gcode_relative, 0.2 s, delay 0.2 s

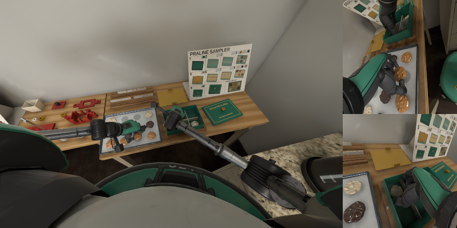R 434 66 44, 15 31 -94, 92 -40 1, 32, tips 14 15 123, 15 80 125, 7 43 70, -9 41 62, -21 40 57. L 291 223 32, -1 0 -100, -78 63 1, 25, tips 16 -20 106, 16 -75 108, 6 -44 67, -10 -41 59, -21 -41 53. Base. Head 8 56. Camera 74 9 609, 55 8 -83, 14 -99 0

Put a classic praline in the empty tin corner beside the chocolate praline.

T1 G91 G1 X1.2 Y-4.3 Z16.4 A-1.9 B-0.5 C7.2 S29.9
T1 M100 (thumb) -1.4 4.5 0.2
T1 M100 (index) 0.1 -1.9 0.0
T1 M100 (middle) 0.0 0.0 -1.0
T1 M100 (ring) -0.5 0.3 -1.6
T1 M100 (little) -0.1 0.4 -1.6
T2 G91 G1 X0.0 Y0.0 Z0.0 A0.0 B0.0 C0.0 S21.3
